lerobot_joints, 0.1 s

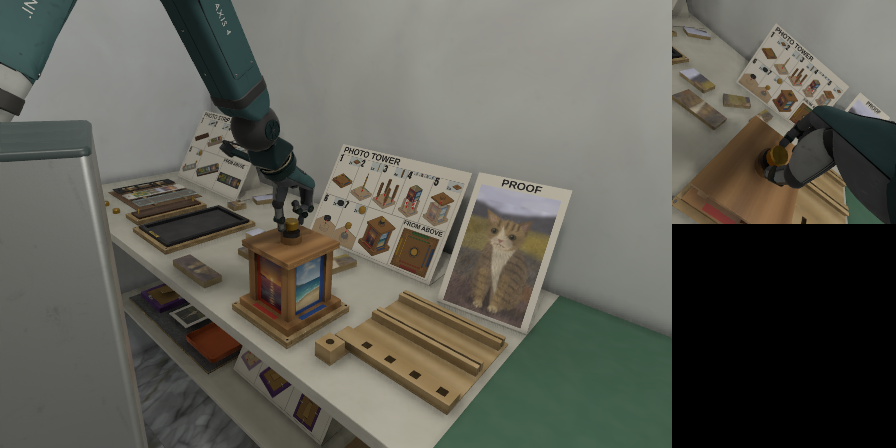R joints 62 23 127 -7 10, 310 -428 209, 10 4 -99, 34 -94 0, 21, tips 15 22 125, 15 72 125, 6 43 74. Torso joints 775. Base. Camera -406 -129 535, 80 -45 -39, -47 -88 5
{"j1.pos": 62.1, "j2.pos": 23.0, "j3.pos": 126.7, "j4.pos": -6.9, "j5.pos": 10.0, "grip.pos": 22, "thumb_x.pos": 15.3, "thumb_y.pos": 21.6, "thumb_z.pos": 124.5, "index_x.pos": 15.5, "index_y.pos": 71.6, "index_z.pos": 125.2, "middle_x.pos": 5.9, "middle_y.pos": 43.4, "middle_z.pos": 73.9, "t1.pos": 775.3, "forward.pos": 0.0, "left.pos": 0.0, "turn_left.pos": 0.0}

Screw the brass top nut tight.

{"j1.pos": 62.1, "j2.pos": 23.1, "j3.pos": 126.5, "j4.pos": -6.6, "j5.pos": 9.8, "grip.pos": 22, "thumb_x.pos": 15.4, "thumb_y.pos": 21.3, "thumb_z.pos": 124.6, "index_x.pos": 15.3, "index_y.pos": 71.2, "index_z.pos": 125.9, "middle_x.pos": 5.8, "middle_y.pos": 43.5, "middle_z.pos": 74.1, "t1.pos": 775.3, "forward.pos": 0.0, "left.pos": 0.0, "turn_left.pos": 0.0}
